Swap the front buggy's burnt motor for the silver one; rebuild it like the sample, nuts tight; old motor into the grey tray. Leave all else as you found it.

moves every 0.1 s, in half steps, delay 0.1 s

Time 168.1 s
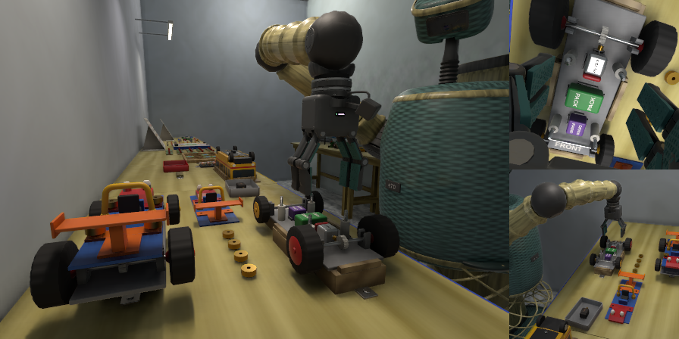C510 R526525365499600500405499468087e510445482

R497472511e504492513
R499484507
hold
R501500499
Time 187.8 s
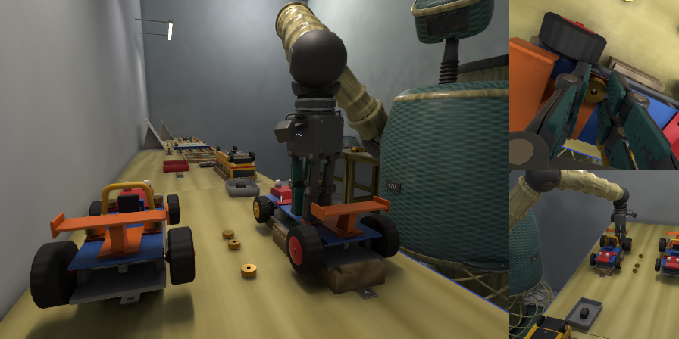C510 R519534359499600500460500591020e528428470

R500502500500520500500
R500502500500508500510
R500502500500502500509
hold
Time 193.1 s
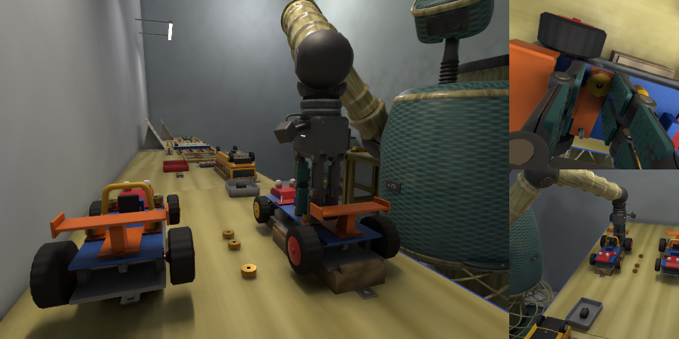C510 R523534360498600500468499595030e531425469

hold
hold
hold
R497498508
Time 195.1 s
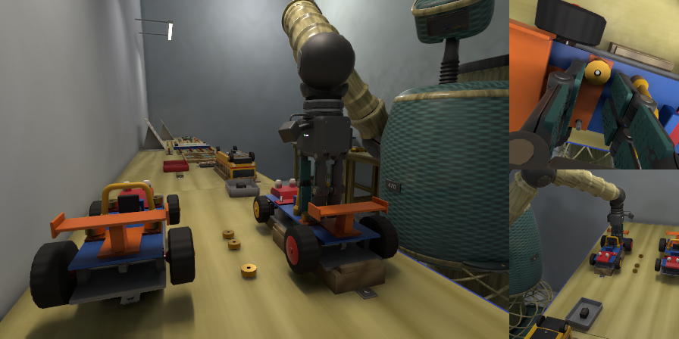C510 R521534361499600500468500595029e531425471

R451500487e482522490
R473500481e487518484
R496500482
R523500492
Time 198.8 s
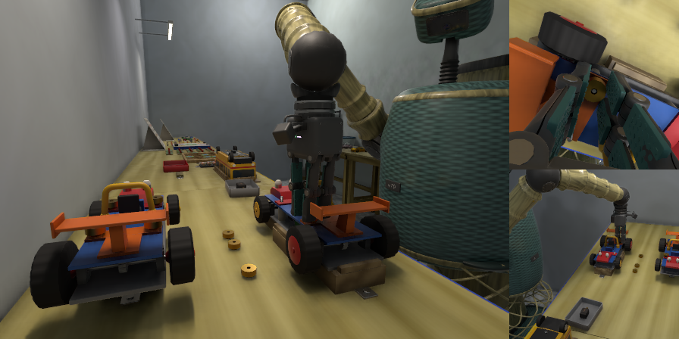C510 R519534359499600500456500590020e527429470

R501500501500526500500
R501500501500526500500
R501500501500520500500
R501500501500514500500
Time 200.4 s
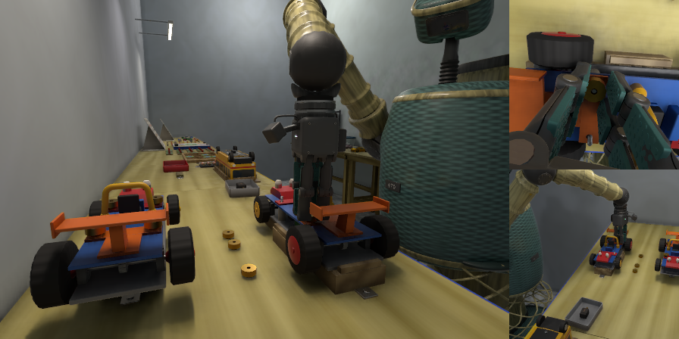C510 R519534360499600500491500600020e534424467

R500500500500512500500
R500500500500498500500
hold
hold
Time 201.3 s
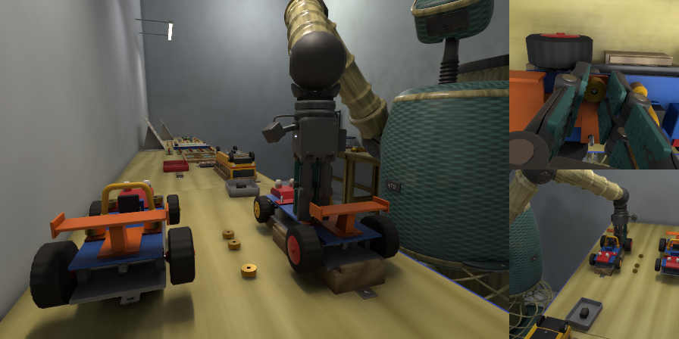C510 R519534359499600500493500600028e534423467

hold
hold
hold
R501480499
R499458499500498500500
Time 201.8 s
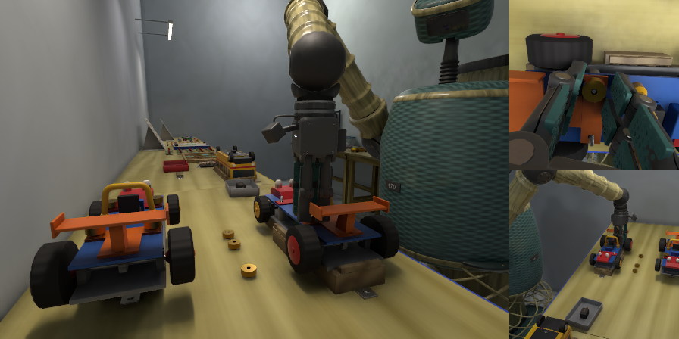C510 R519534359499600500493500600029e535423467

R483438494500492500500e498496516
R465434487500490500500e489506511
R437452475500488500500e476522496
R417478467500488500507e468538479
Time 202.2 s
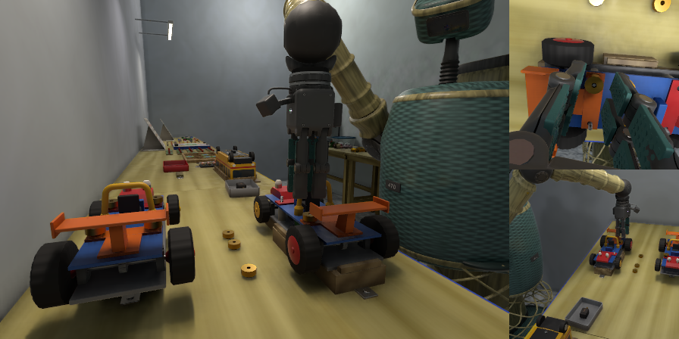C510 R515523358499600500488500599029e534423469

R411512464500488500500e459552467
R420542470500486500500
R445570478500486500500
R469590486500488500500e468550476
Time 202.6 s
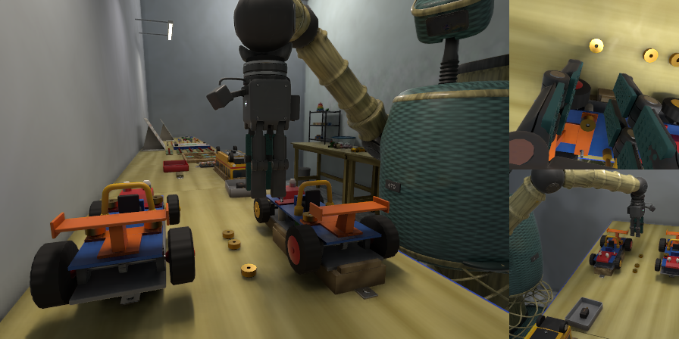C510 R497523351500600500479500598036e526433464

R487594493499488501500e472544483
R496586499499490501500e479536487
R501564501500494503500e485524490
R501540501501496501500e490516493
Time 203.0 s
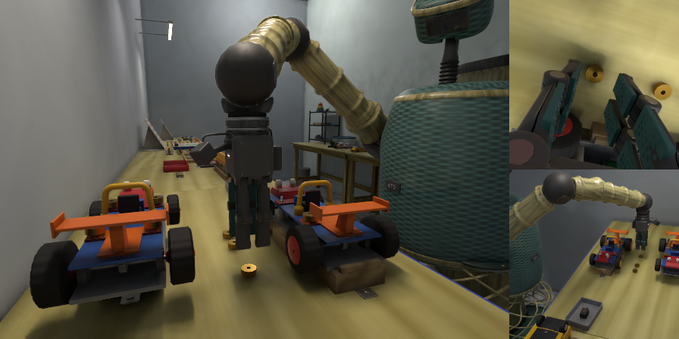C510 R493544349500600500470500595036e519444459

R500518500500498500500e496508496
hold
hold
hold
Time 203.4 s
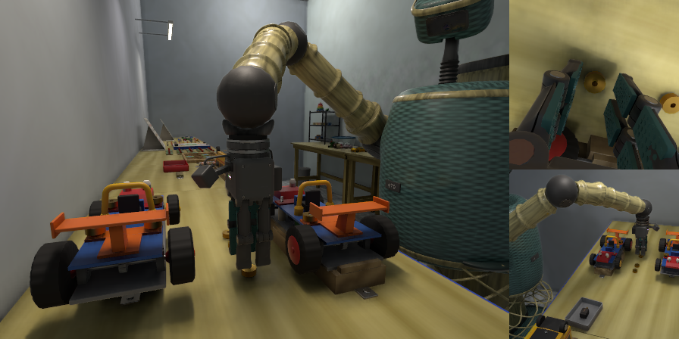C510 R493548349499600500468499595036e519445458

R500512500
R501524501
R501526501
R500520500
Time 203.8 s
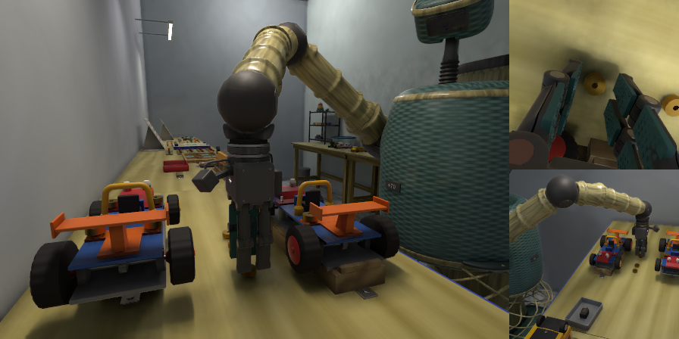C510 R493551350499600500468500595036e518446457

R500512500
R500506500
hold
R500500500500500500475
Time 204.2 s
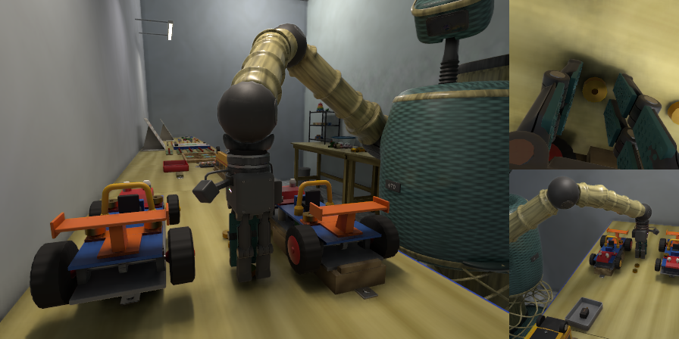C510 R493554350499600500469500595036e518447457

hold
hold
hold
hold
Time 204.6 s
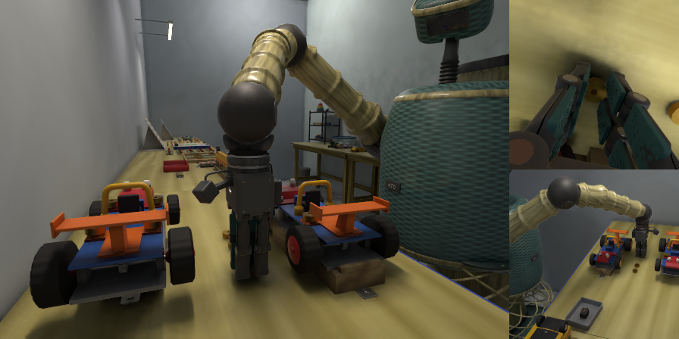C510 R493554349499600500469500595020e518447457

hold
R501478501500498500500
R501452501500494500500e504484516
R504422501500490500500e508474523
R510406504500484500500e514466526
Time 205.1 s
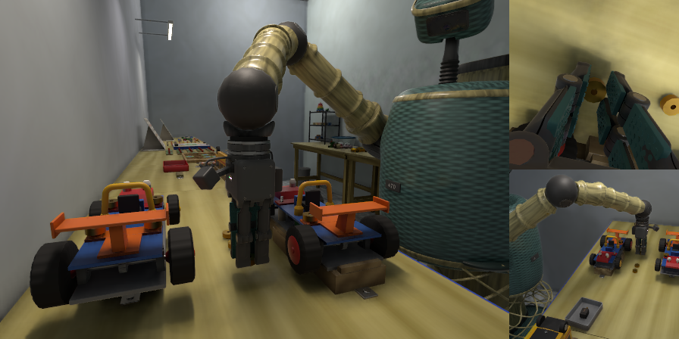C510 R493544350499600500465500594020e519443460

R530402510500480500500e520458531
R555412516500478500500e524454536
R576438523500480500500e524454538
R592462530501480499500e524456536
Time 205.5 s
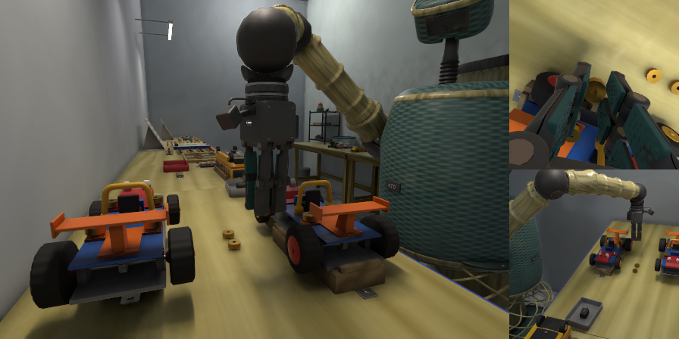C510 R504526353498600499451500587020e524433467

R600478533501480499500e524460536
R603486533501482499500e522466531
R599500532501482499500e518474524
R587512529501482499500e513482518
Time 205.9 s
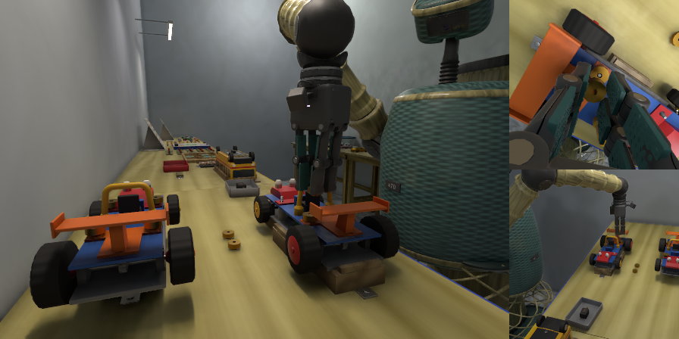C510 R526523360498600500439499579020e529425474

R555528519501486499500
R524536507500490497500
R507528501
hold
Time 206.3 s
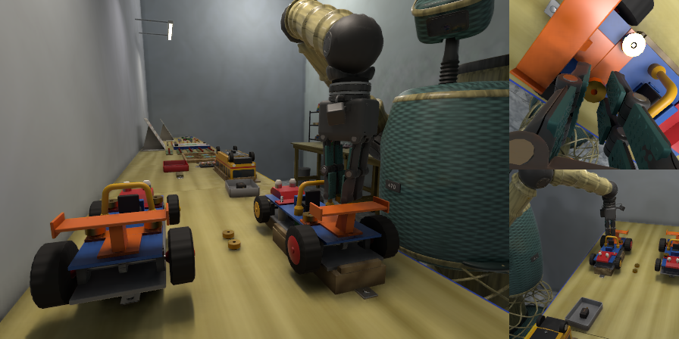C510 R533528363499600500433500574020e529425475

hold
hold
hold
R503502503
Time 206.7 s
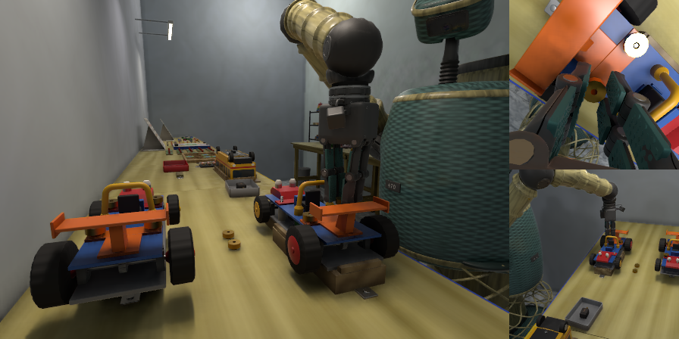C510 R533529363499600500433500574020e529425474

R506502506
R507504507
R508504506
R507504504
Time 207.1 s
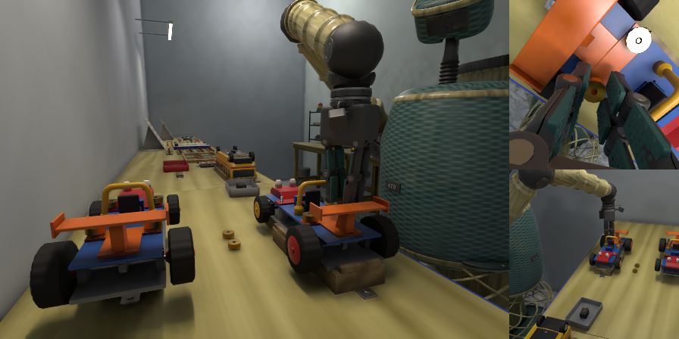C510 R535530364499600500433500574020e529425475

R507504504
R506506506
R504506504
R503508500
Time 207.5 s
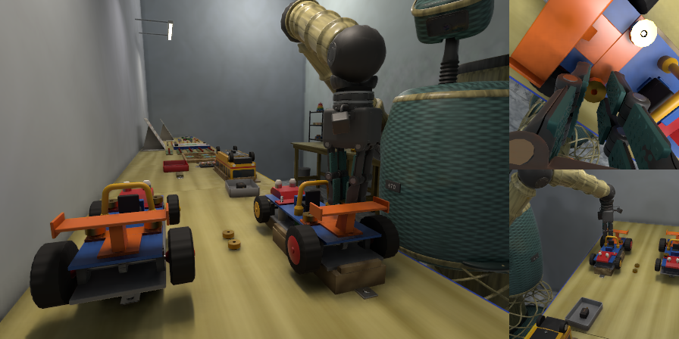C510 R536531365499600500433500574020e530424475

R501510499
R500510500
R500500500
hold
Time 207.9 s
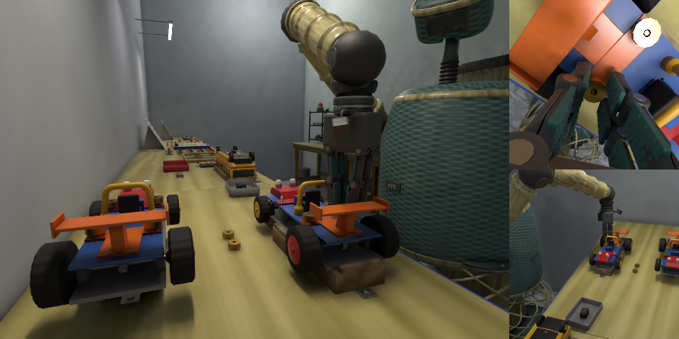C510 R536532365499600500433500574020e530425475

hold
hold
hold
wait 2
R501502501
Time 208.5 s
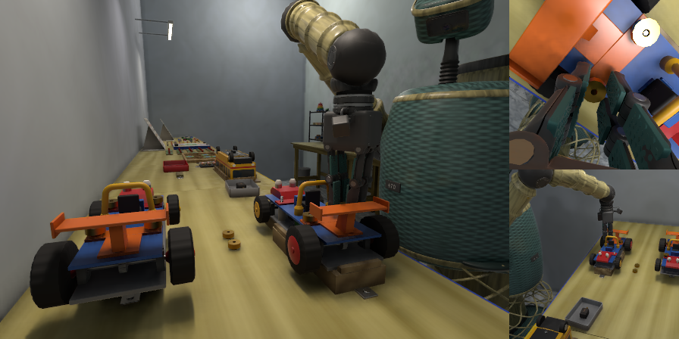C510 R536532365499600500433500574020e530425475

R501506501
R500508500
R501508499
R501508499
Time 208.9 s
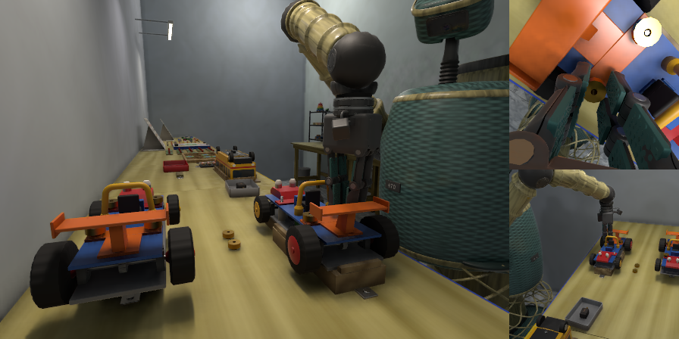C510 R536533365499600500433500574020e530425475

R500506500
hold
hold
R501506501500516500500
R501506501500530500500
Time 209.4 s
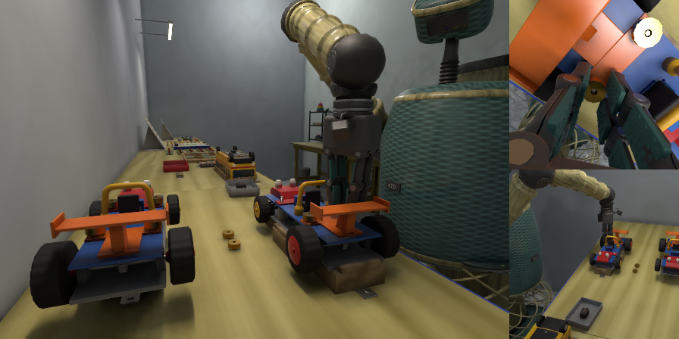C510 R536534365499600500434500575020e531424474

R503506500500536500500e523484489
R500506500500538500500
R500506500500536500500
R500506500500534500500e521486490
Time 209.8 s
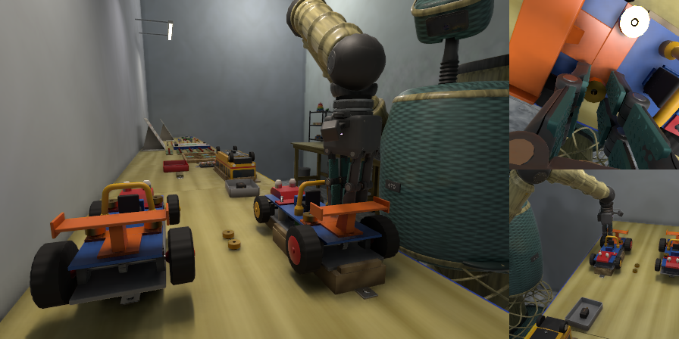C510 R536534365499600500453500588020e534421473

R500506500500522500500
R503506500500510500510
R503506500500504500509
hold
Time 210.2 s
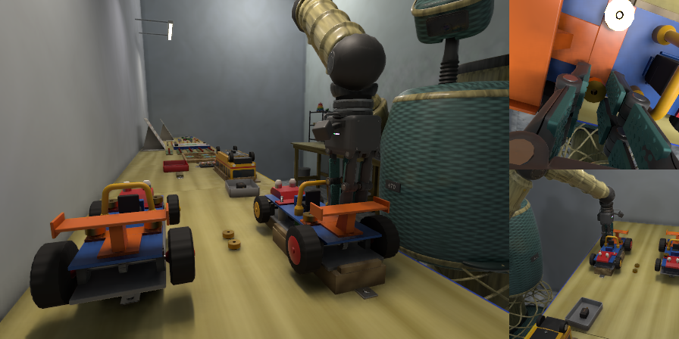C510 R536534365499600500469500595024e538419471

hold
R499498501
R497494506
R494492508
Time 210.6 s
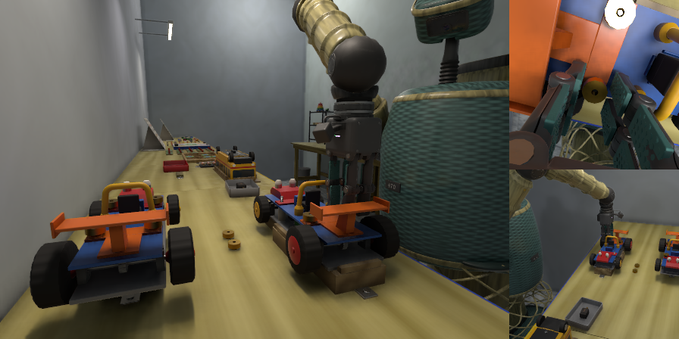C510 R536534365499600500469500595029e538419472

R479494501
R465498490e483516497
R472500483
R495500483
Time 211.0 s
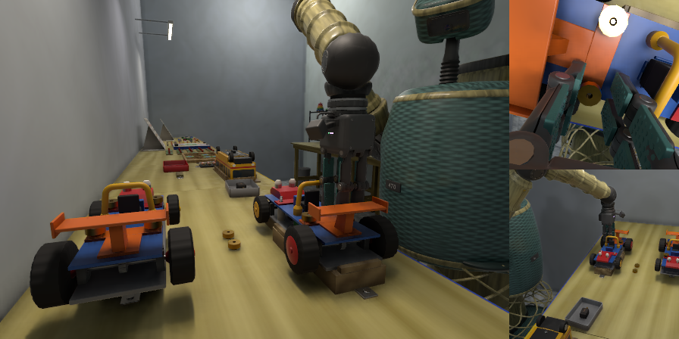C510 R532533364500600499469500595029e535421472

R526500492
R542500506
R548500515e518484504
R547500516500500500500e514486506
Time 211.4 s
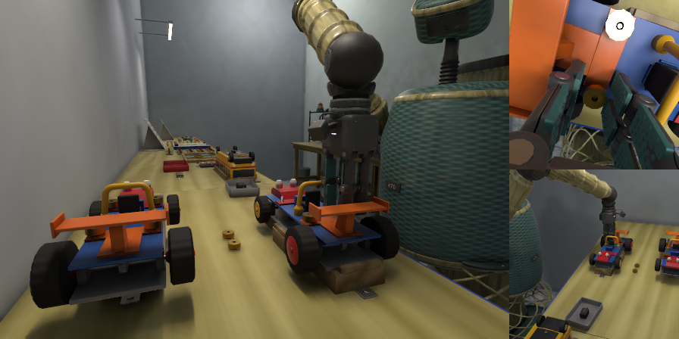C510 R535533364499600500469500595029e538419470

R527500519
R503500520
R476500510
R458500494
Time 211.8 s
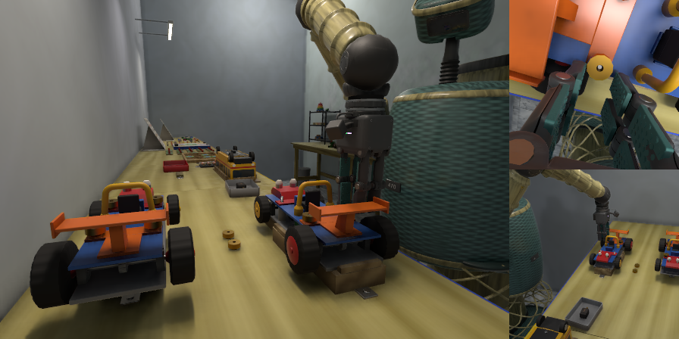C510 R541533367499600499469500595030e539417473

R449500488e477520494
R449500488e479520493
R469500483e492514486
R496500482e503504480
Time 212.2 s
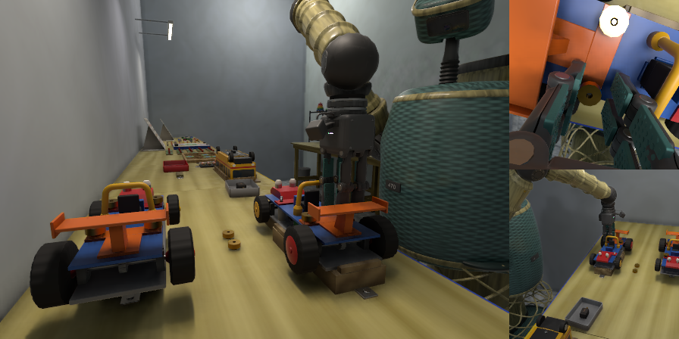C510 R531533364500600499469501595030e535421471

R524500493e513494487
R541500507e518484499
R549500513e521482504
R547500516e520484506
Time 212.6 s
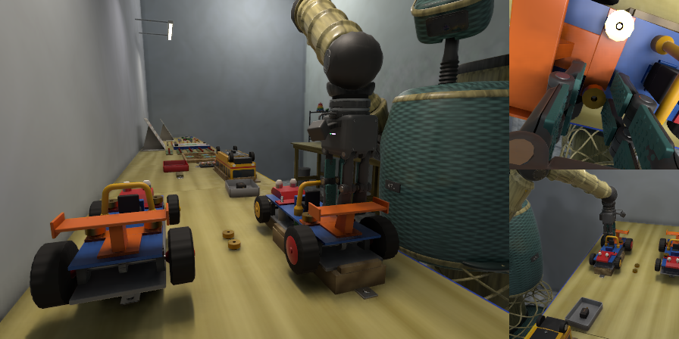C510 R537533364499600500469500595030e539418471

R528500520e510488513
R503500520e497496517
R474500508e486506511
R458500494e482514501
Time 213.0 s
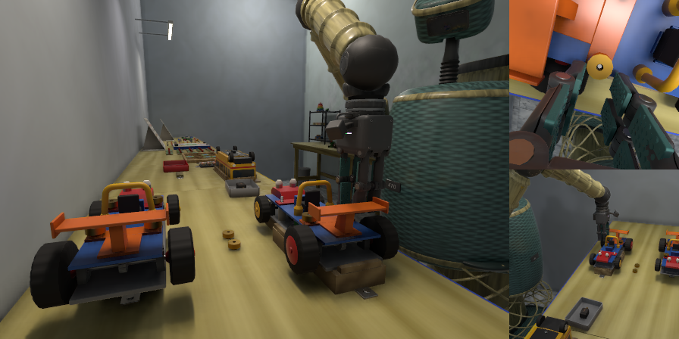C510 R541534367499600499469500595030e540417473

R448500490e480518494
R449500488e483518491
R472500483e492512486
R495502483
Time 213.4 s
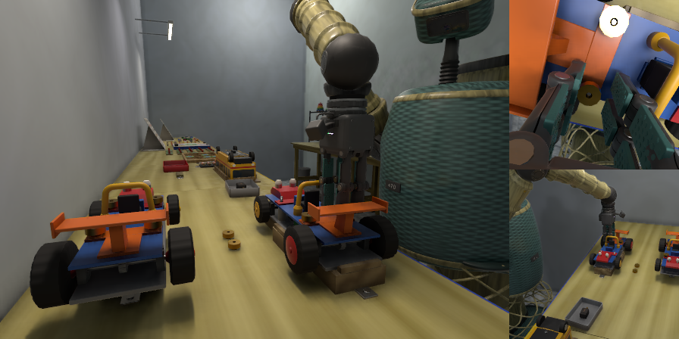C510 R533533365500600499468501595030e536420472

R521500493
R541500507
R549498513
R547498516e516484507
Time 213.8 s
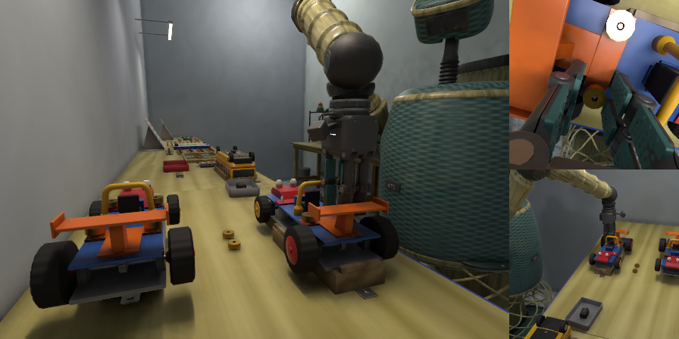C510 R535534364499600500469500595029e538419470

R527500519
R503500520
R474500508
R458500494
